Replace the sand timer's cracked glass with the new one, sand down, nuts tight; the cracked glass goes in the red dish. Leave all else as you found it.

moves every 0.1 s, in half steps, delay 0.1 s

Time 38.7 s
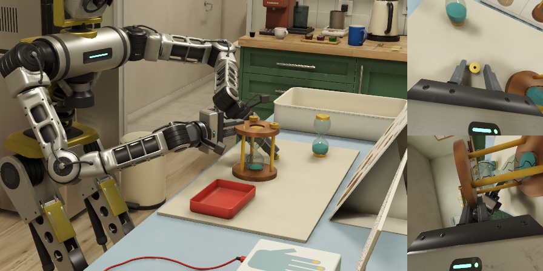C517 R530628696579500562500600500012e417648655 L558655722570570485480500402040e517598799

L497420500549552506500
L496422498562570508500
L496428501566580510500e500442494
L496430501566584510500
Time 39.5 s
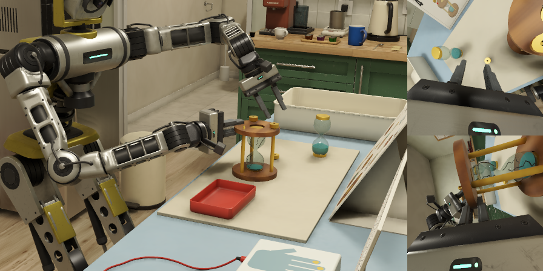C517 R530628696579500562500600500012e418648655 L556624721548587489412547489040e517577798

L493468466546596514500
L493478454542600513500e507472439
L492490445538602514500e507480428
L491498435533602515500
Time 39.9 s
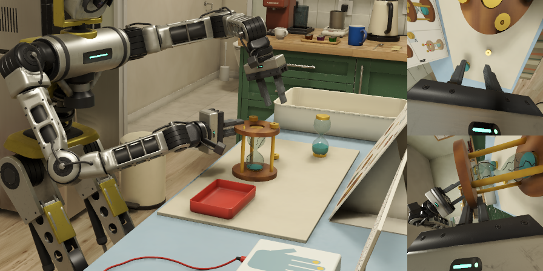C517 R530628696579500562500600500012e417648655 L555617714532594493429529564040e518571787

L491506429529604517500
L491508426523604516500
L491510429519604518500
L491508429515602519500
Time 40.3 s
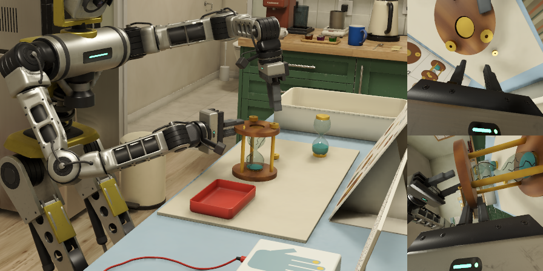C517 R530628696579500562500600500012e417648655 L553617699515599496495504600040e519571768

L492506439509590516500
L495506456505566512500
L497502473501542507500
L499502487500520503500
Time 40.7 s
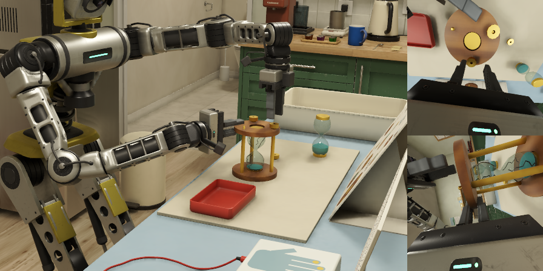C517 R530628696579500562500600500012e417648655 L551619686501600499556500583040e514574748

hold
hold
hold
hold
L503512500500502500500
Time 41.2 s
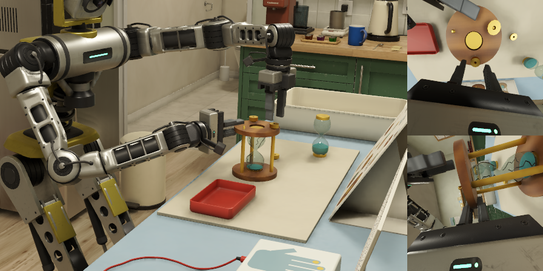C517 R530628696579500562500600500012e417648655 L550619684500600499563501577040e513574745

L503526500500506500494
L501528501500512500500
L500520500500518500500
L500514500500516500500
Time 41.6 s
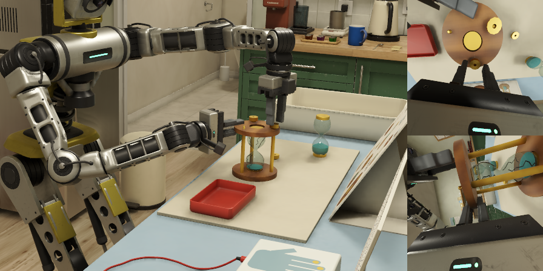C517 R530628696579500562500600500012e417648655 L551623684500600499567501574034e514576746

L500508500500510500500
L500504500500506500500
hold
L500500500
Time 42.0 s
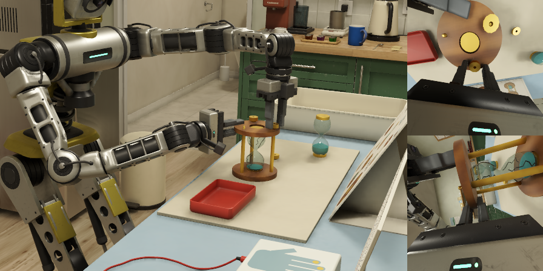C517 R530628696579500562500600500012e417648655 L551625684500600500574500568034e514577746

L500500500500500500466
hold
hold
hold
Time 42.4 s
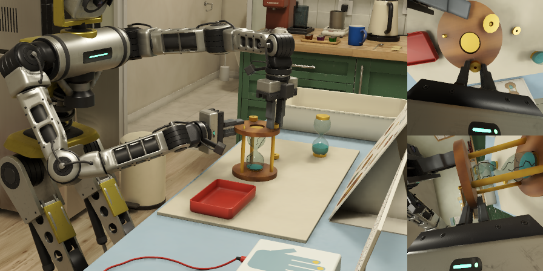C517 R530628696579500562500600500012e417648655 L551625684500600500574501567024e514577746

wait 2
L501500501501450499500
L501500501501400499500
L501500501500384500500
L500500500500384500500
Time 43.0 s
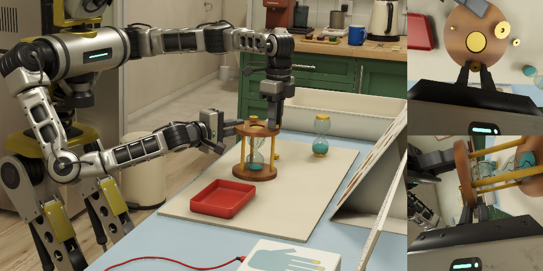C517 R530628696579500562500600500012e417648655 L551625684500600500545500589024e514577746

L500500500501382501500
L500500500501382501500
L500500500501382499500
L500500500501382499500
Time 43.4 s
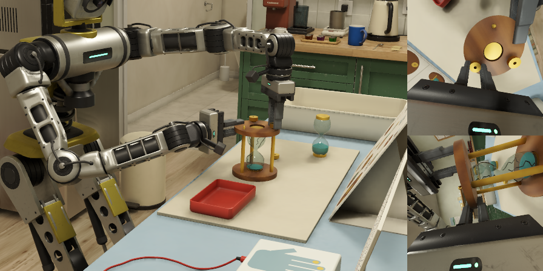C517 R530628696579500562500600500012e417648655 L551625684499600500459500591024e514577746

L501500499500382500500
L501500499500384500500
L501500499500384500500e499490496
L501500499500382500500
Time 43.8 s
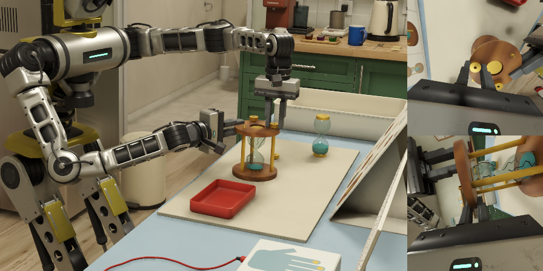C517 R530628696579500562500600500012e418648655 L551625684500600500401500515024e514576746

L501500499500382500500
L501500499500382500500
L501500499500382500500
L503500497500382500500
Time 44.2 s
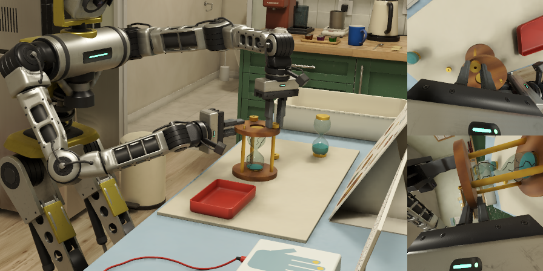C517 R530628696579500562500600500012e418648655 L550625684500600500419500441024e514575746

L504500499500382500500
L504500499500382500500
L504500499501382499500
L503500500501382499500
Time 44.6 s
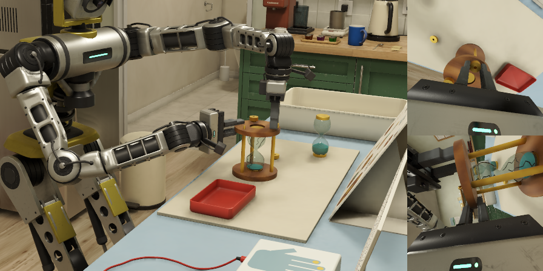C517 R530628696579500562500600500012e418648655 L550625684499600500494500400024e514575746

L504500502501382499500
L504500502501382499500
L504500502501382499500
L504500502501382499500
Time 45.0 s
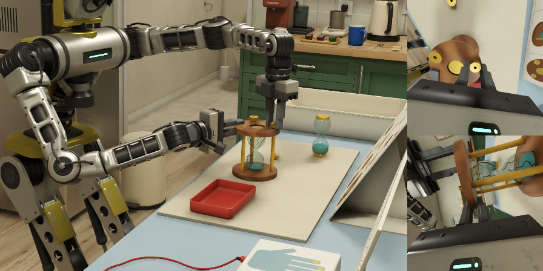C517 R530628696579500562500600500012e418648655 L550625684500600500574500432024e513574746

L503500503500382500500
L503500503501390501500
L501500501501432501500
L501500501
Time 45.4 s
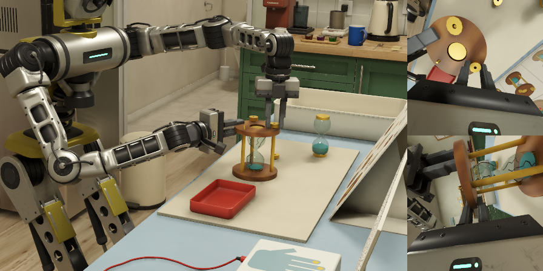C517 R530628696579500562500600500012e418648655 L551625684500600499599500512024e513573746

L501500501500496500500
hold
hold
L501500501500500500510
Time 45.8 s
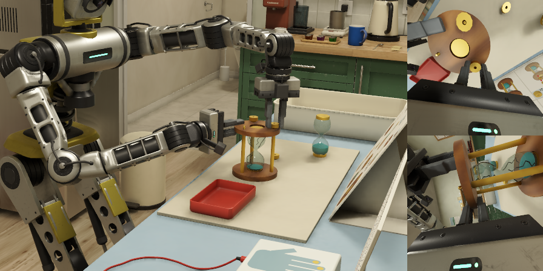C517 R530628696579500562500600500012e418648655 L551625684500600500597500523024e513573746

hold
hold
hold
L500500500500510500500
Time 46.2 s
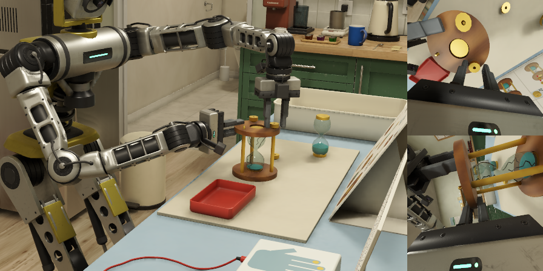C517 R530628696579500562500600500012e417648655 L551625684500600500597500523034e513573746

L500500500500550500500
L500500500500594500500e497496497
L499500499500614500500
L499498499500618500500
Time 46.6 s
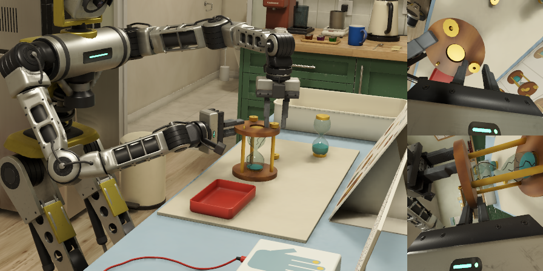C517 R530628696579500562500600500012e418648655 L551625684500600500599500487034e513573746

L499500501500618500500
L500500500500618500500
L500500500500618500500
L499500499500618500500
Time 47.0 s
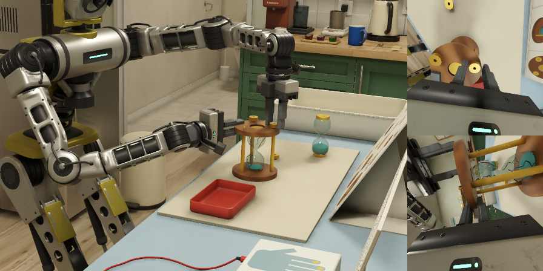C517 R530628696579500562500600500012e418648655 L551625684500600500552500415034e513574746

L500500500499618499500
L500500500499618501500
L501500501499618501500
L500500500500616500500
